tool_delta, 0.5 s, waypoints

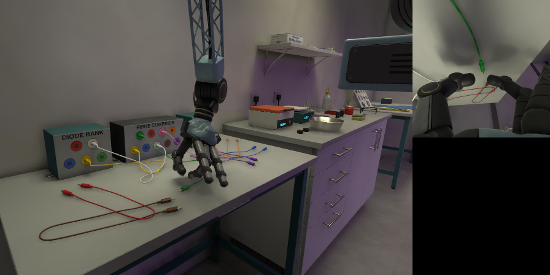R -55 287 694, -26 90 -34, 68 -9 -73, 23, tips 0 -24 158, 30 125 157, 0 22 160, -30 125 157. Camera 330, 0 24 97, 100 -2 0

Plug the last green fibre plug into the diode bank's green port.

R513503534501500496501t500499500i500500500m500500500r500500500
